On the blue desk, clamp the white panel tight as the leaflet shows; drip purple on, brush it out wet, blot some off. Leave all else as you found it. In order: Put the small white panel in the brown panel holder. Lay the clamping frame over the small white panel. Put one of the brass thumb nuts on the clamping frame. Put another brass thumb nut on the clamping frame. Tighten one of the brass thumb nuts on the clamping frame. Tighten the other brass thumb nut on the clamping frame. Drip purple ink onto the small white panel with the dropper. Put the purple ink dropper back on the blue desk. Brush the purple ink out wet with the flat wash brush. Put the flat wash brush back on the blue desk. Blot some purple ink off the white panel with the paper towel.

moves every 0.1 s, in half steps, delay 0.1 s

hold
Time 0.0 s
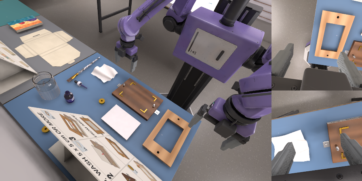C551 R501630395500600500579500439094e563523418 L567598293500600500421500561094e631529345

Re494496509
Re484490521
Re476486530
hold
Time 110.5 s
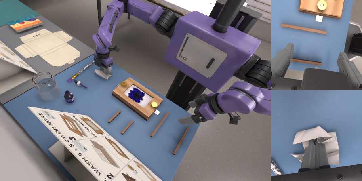C551 R472653400500600500579500439002e491584481 L568623325468591525561500579094e666562293

R529426477
R548416460
R563420447e482444458
R580434436
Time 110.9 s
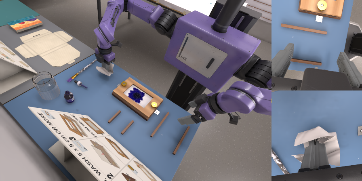C551 R477642396500600499579500439002e490581479 L568623325468591525561500579094e666562293

R589450428
R596466423
R599480419
R601494418e490430396
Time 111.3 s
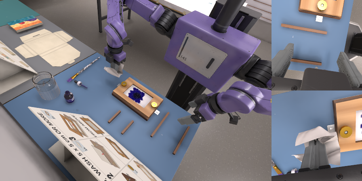C551 R490633385499600500579501439002e487568468 L568623325468591525561500579094e666562293

R600502417e493444391
R596512423
R587520429
R568522446
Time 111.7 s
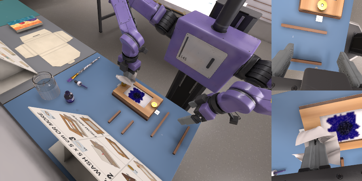C551 R509633370499600501579501439002e486555445 L568623325468591525561500579094e666562293

R546520460
R525514478
hold
R502502498
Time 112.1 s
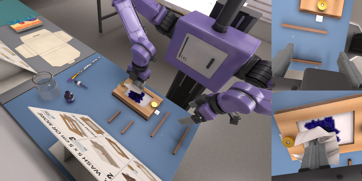C551 R517636364500600500579500439002e487553438 L568623325468591525561500579094e666562293

hold
hold
R500508500
R500518500
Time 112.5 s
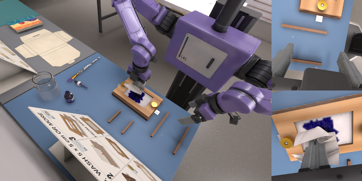C551 R517636364500600500579500439002e487553437 L568623325468591525561500579094e666562293

R500534500e492516488
R500546500e489522486
R500552500e489524484
R500550500e491522484
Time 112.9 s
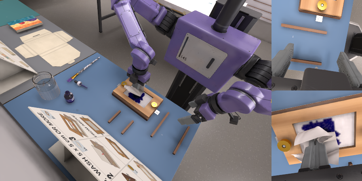C551 R517642364500600500579500439002e485556435 L568623325468591525561500579094e666562293

R500538500
R500524500
R500512500
hold
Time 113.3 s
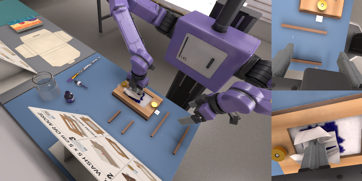C551 R517648364500600500579500439002e485558433 L568623325468591525561500579094e666562293

hold
hold
hold
hold
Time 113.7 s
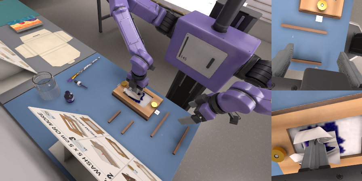C551 R517648364500600500579500439002e485558433 L568623325468591525561500579094e666562293

hold
hold
R500496500
R502488498
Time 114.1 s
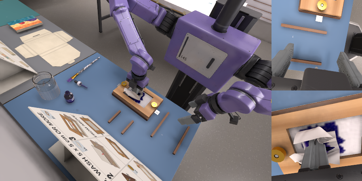C551 R517648364500600500579500439002e485558433 L568623325468591525561500579094e666562293

R506474491
R510464482
R514472470
R515492466
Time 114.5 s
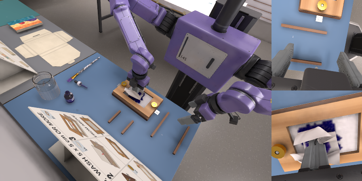C551 R518644363500600500579500439002e486556433 L568623325468591525561500579094e666562293

R512516468e502510460
R510530478e499516465
R507532487
R503524494
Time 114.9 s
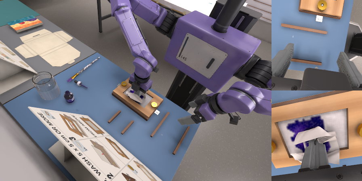C551 R520645357500600500579500439002e487556426 L568623325468591525561500579094e666562293

hold
hold
hold
hold
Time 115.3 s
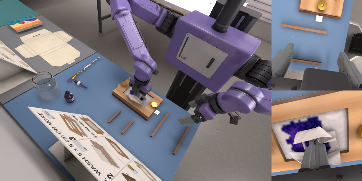C551 R521648357500600500579500439002e487557425 L568623325468591525561500579094e666562293

hold
hold
hold
hold
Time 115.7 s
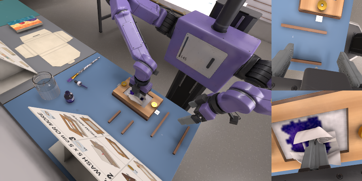C551 R521648357500600500579500439002e487557425 L568623325468591525561500579094e666562293

R500496502
R501488504
R506474509
R513464517
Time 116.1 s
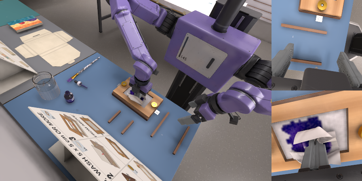C551 R521647357500600500579500439002e487556425 L568623325468591525561500579094e666562293

R520474524
R521492529e501494516
R520516524e497506506
R513530517e494514497
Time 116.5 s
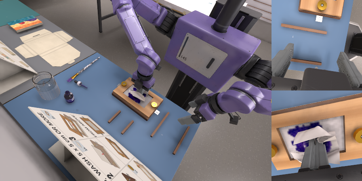C551 R523643360500600499579500439002e487554428 L568623325468591525561500579094e666562293

R508532510
R505524507
R502512502
hold
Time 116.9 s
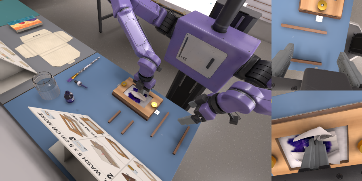C551 R525648363500600500579500439002e487556428 L568623325468591525561500579094e666562293

hold
hold
hold
hold
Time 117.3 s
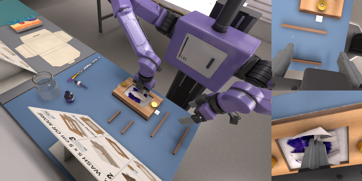C551 R525648363500600500579500439002e487556428 L568623325468591525561500579094e666562293

hold
hold
hold
R495490503
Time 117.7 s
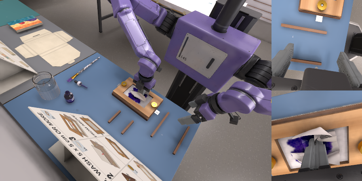C551 R525648363500600500579500439002e487556428 L568623325468591525561500579094e666562293

R490474508
R472448519
R455430532e499490581
R431426550e495504609
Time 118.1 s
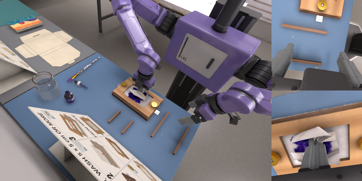C551 R523644364500600500579500439002e487554431 L568623325468591525561500579094e666562293

R412438564e494522623
R398456576e500536628
R389476580e502556625
R386494584e507570620
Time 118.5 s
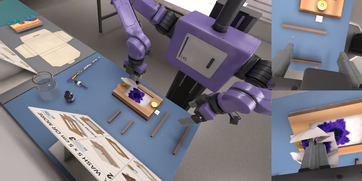C551 R510633373501600499579499439002e486557451 L568623325468591525561500579094e666562293

R386510584e512580608
R388526582e515586591
R391542579
R400560572
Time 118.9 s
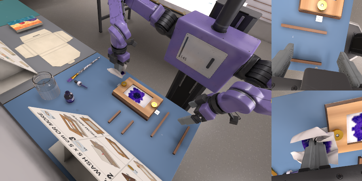C551 R491633387501600499579499439002e487570471 L568623325468591525561500579094e666562293

R413572563
R434578548
R455574534
R476556520
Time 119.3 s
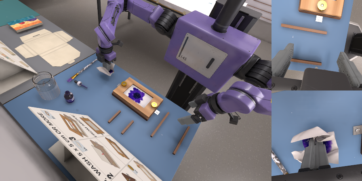C551 R476644397501600499579499439002e490582480 L568623325468591525561500579094e666562293

R488536510500500502516
R495518503
hold
hold
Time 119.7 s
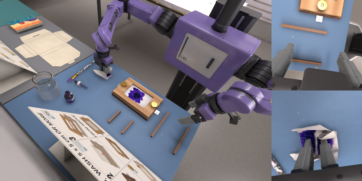C551 R472652400500600500579500439018e491584481 L568623325468591525561500579094e666562293

hold
hold
hold
R500488500
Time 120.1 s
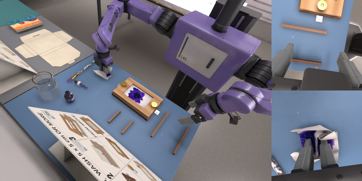C551 R472652400500600499579500439018e491585481 L568623325468591525561500579094e666562293

R500472500
R500442500
R502418500502500500540
R500394500502500500540
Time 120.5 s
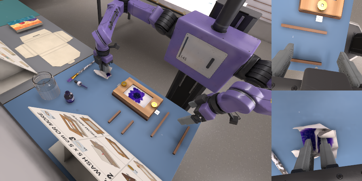C551 R472648400500600499579500439018e491585482 L568623325468591525561500579094e666562293

R500384500502500498540
R500384500500500498540
R500392500500500498534
R500414500
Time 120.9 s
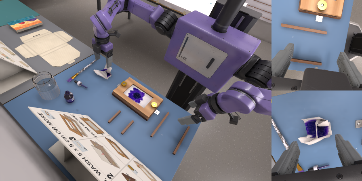C551 R472630400500600500579500439090e491582481 L568623325468591525561500579094e666562293

R500438500
R500468500
R500486500
hold
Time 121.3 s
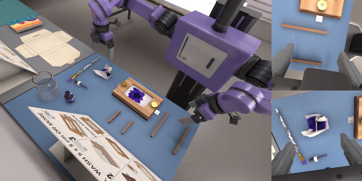C551 R472618400500600500579500439094e491578480 L568623325468591525561500579094e666562293

hold
hold
hold
hold
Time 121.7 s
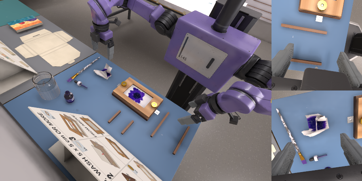C551 R472617400500600500579500439094e491578480 L568623325468591525561500579094e666562293

hold
hold
hold
hold
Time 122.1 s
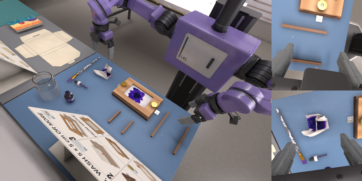C551 R472617400500600500579500439094e491578480 L568623325468591525561500579094e666562293

hold
hold
hold
hold
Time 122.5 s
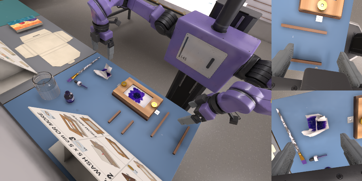C551 R472617400500600500579500439094e491578480 L568623325468591525561500579094e666562293

hold
hold
hold
hold
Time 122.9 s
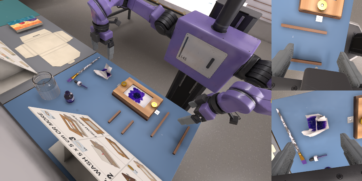C551 R472617400500600500579500439094e491578480 L568623325468591525561500579094e666562293

done
